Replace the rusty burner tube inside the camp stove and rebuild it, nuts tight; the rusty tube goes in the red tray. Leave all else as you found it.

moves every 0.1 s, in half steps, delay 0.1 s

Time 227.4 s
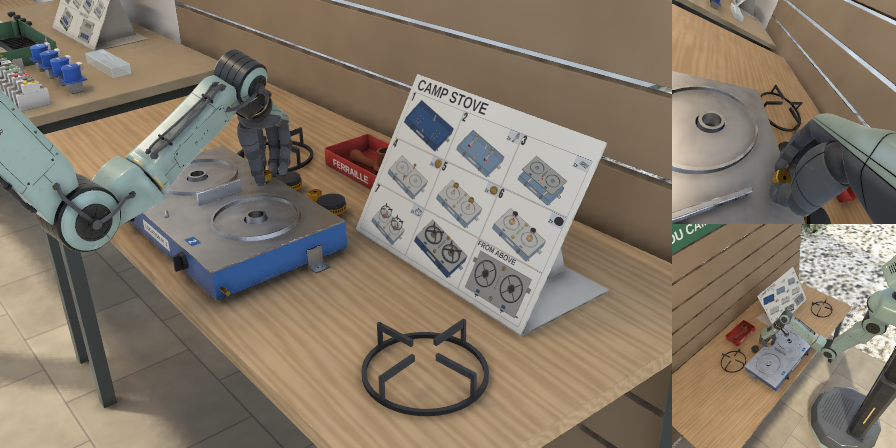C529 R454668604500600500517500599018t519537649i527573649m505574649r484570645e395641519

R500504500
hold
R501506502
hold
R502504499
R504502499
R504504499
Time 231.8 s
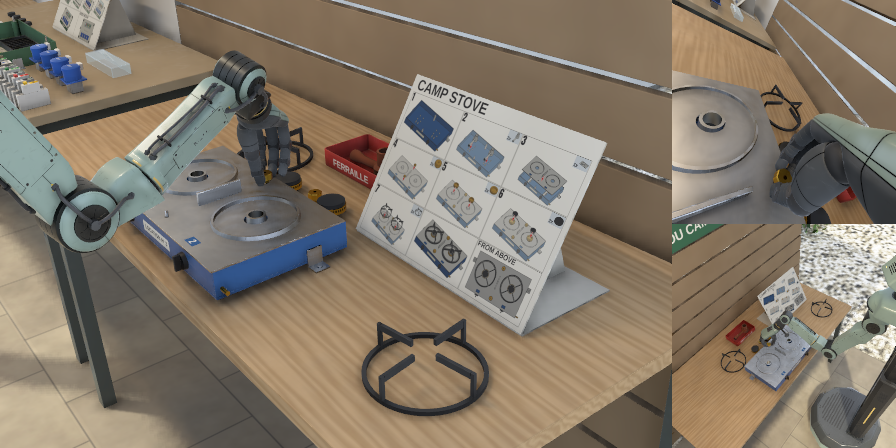C529 R454668604500600500517500599018t519538648i527574649m506575650r484570645e395642519

R496504508
R499502504
R501502502i500494498m500494497
R501504502
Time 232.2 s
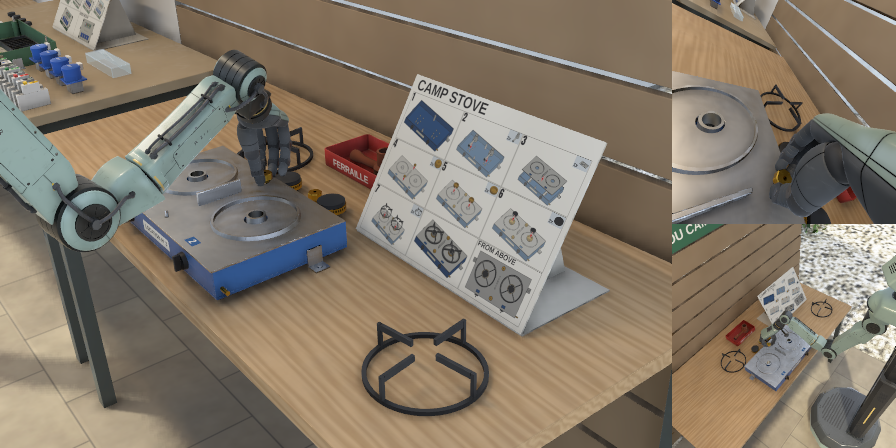C529 R454668604500600500517500599018t519537649i527573649m506574650r484570645e395642519

R501506502
hold
R501506502
R503504503
hold
R501504502
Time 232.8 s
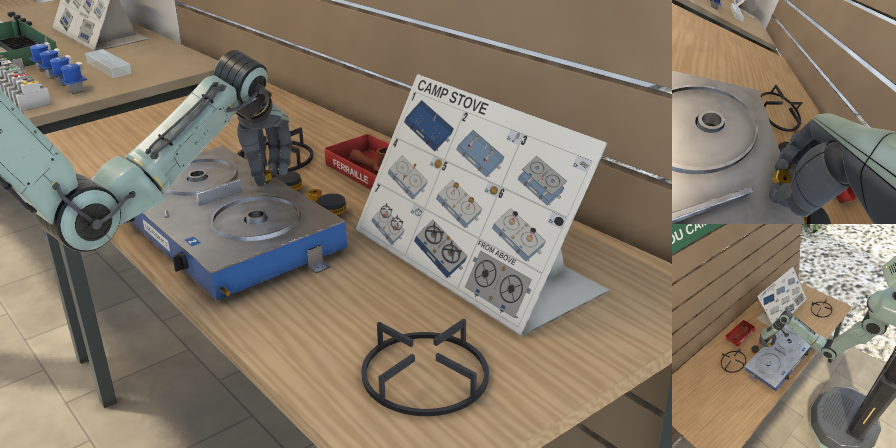C529 R454668604500600500517500599018t520537649i527573649m505574649r484570645e395641519

hold
R501506502
R500508500
hold
R503506501
R504504501
R503506501
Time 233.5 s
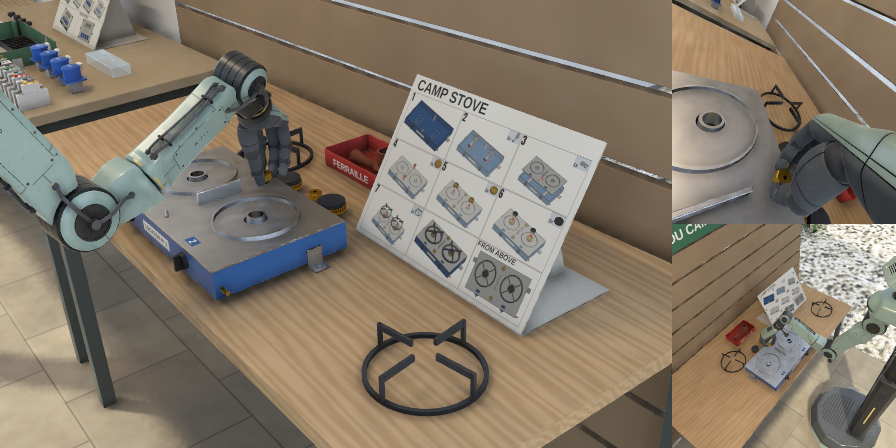C529 R454668604500600500517500599018t520537648i527574649m505574649r484570645e395641519

R502506499
R502506499
R502508499
hold
R504506499
R504504499
R502506499
hold
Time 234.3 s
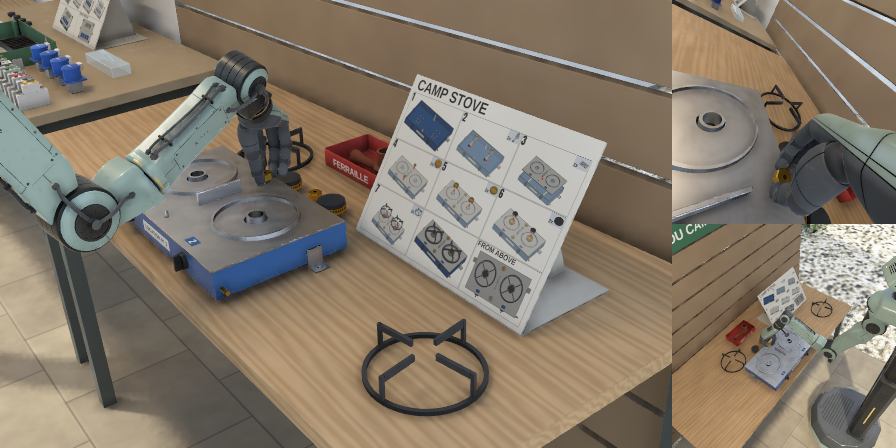C529 R454668603500600500517500599018t520538648i527574649m505575649r484570645e395642519

R502508499
R500508500
R502506499
R503504497
R505504496
R507504496
R505502496
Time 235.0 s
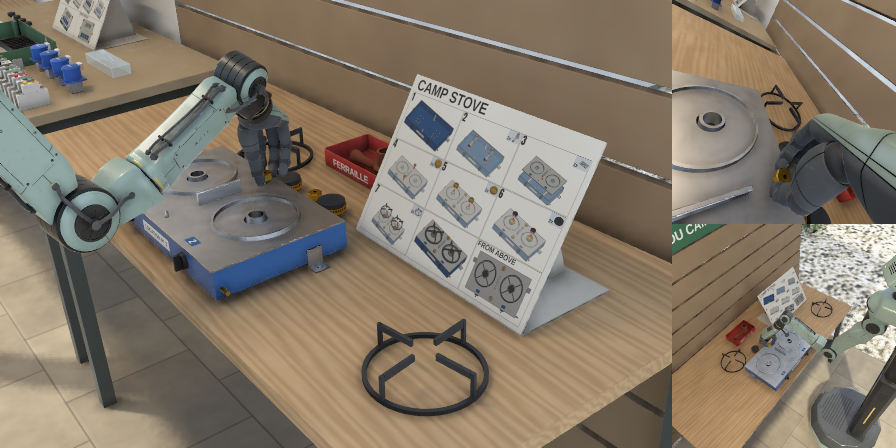C529 R454668603500600500517500599018t520538648i527575649m505575649r484570645e395642519

R501502497
R501504497
R501506497
R499508498
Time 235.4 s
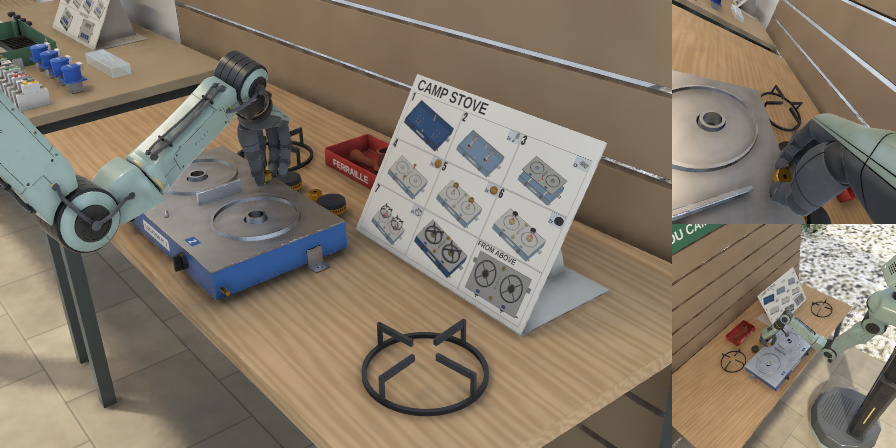C529 R454668603500600500517500599018t520539648i527575649m505576649r484570645e395642519

hold
R501506497
R502504493
hold
R502502493t499515495i499490498m501491497
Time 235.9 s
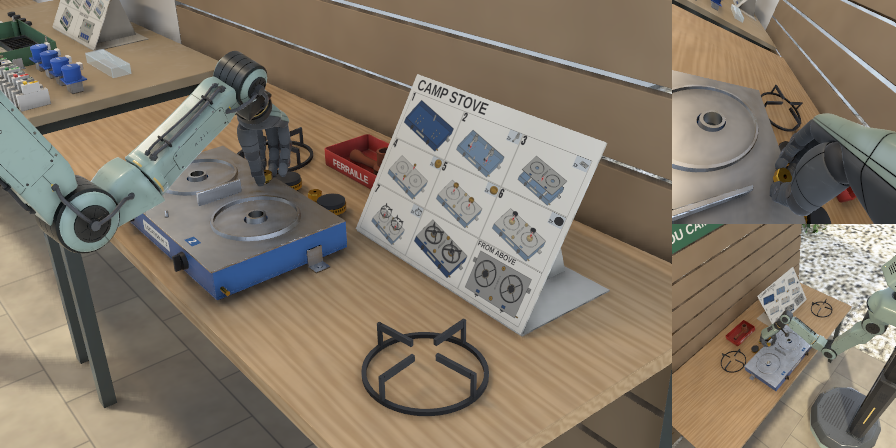C529 R454668603500600500517500599018t520539648i527576649m505576650r484570645e395642518

R499502496
R499504498
R499506498
R499508498
